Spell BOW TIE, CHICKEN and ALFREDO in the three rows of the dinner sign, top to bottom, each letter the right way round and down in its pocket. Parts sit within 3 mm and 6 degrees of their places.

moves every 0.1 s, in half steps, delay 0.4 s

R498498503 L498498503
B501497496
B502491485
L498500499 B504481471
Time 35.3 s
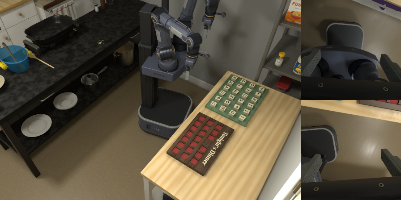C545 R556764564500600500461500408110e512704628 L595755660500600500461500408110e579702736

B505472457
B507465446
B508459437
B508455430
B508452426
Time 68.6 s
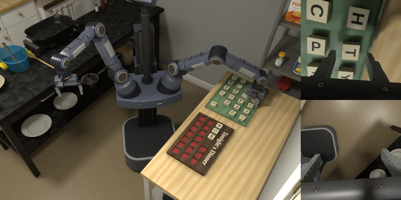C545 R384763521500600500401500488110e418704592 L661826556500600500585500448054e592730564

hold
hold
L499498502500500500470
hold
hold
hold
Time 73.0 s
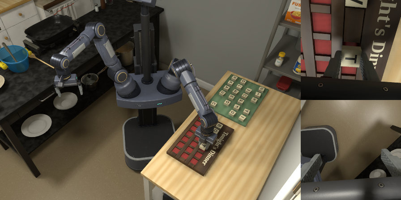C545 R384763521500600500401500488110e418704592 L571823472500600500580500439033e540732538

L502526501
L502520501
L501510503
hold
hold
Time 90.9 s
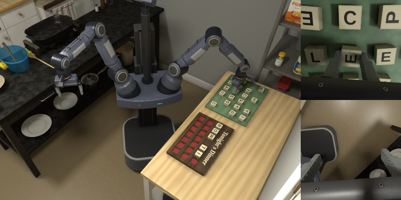C545 R384763521500600500401500488110e418704592 L644826589500600500431500427033e586714590

L430498389499532502500
L430498389499534502500
L429498390500534500500
L428500388500534500500
L429500390499534502500
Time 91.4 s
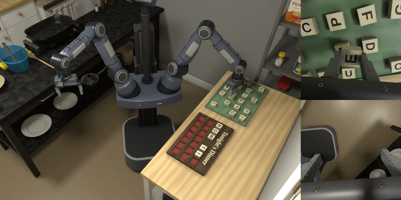C545 R384763521500600500401500488110e418704592 L630817569501600500418501442033e577708595

L428500388499536502500
L431498391499534502500
L428498388497536501500e484514434
L430498389498536499500
L429500390500534500500
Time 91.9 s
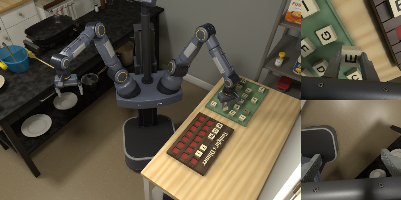C545 R384763521500600500401500488110e418704592 L611817538500600501404500471033e575709588

L431500391499534502500
L432498392497534501500
L431498391498534499500
L429500390500534500500
L428500388499534502500
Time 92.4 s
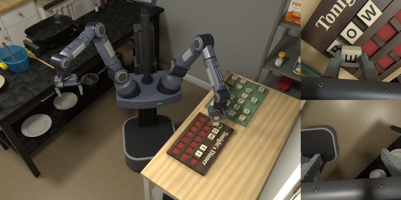C545 R384763521500600500401500488110e418704592 L589817505500600501400500508033e570715566

L430500389497534501500
L434500394498534499500
L434500398498534499500
L444510411497528501500
L456520431497522501500
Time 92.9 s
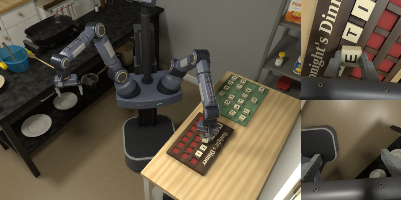C545 R384763521500600500401500488110e418704592 L570817475500600500408500539033e563727546

L473526455499514502500
L488524478500508500500
L497514493
L500504500
hold
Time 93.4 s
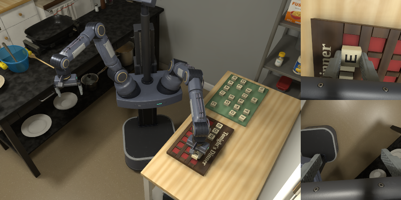C545 R384764521500600500401500488110e418704592 L556821453500600501420500560033e554746530

hold
hold
hold
L502498504
L504498505
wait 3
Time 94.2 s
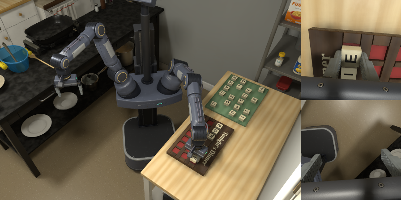C545 R384763521500600500401500488110e418704592 L555823452500600500421500561033e554748529

L499510502
L499522502
L501524503
L501520503
hold
L501502503
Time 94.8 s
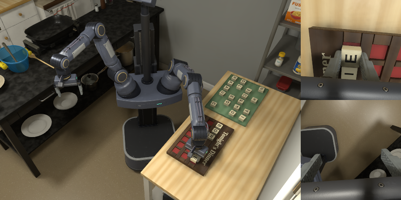C545 R384763521500600500401500488110e418704592 L556824452500600500421500561033e554748529

hold
hold
L502500501500500500521
hold
L501500503
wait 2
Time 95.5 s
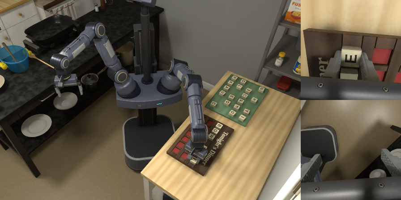C545 R384763521500600500401500488110e418704592 L555828452500600500421500561033e554749528

hold
hold
hold
L502478504
L507458511
L528452538
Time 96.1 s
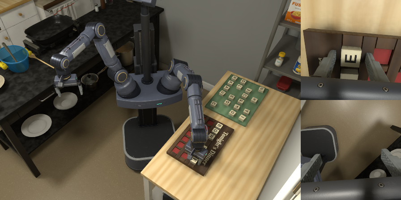C545 R384763521500600500401500488110e418704592 L556828452500600500421500561054e554749528

L554456569
L574470593
L578488602
L581498604500500500500
L581500604
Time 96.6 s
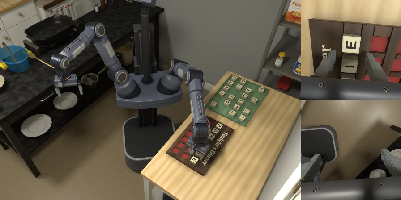C545 R384764521500600500401500488110e418704592 L562819460500600500421500561054e559738535

L583500605
L581498604500502500500
L578498602
L580498606
L580500606
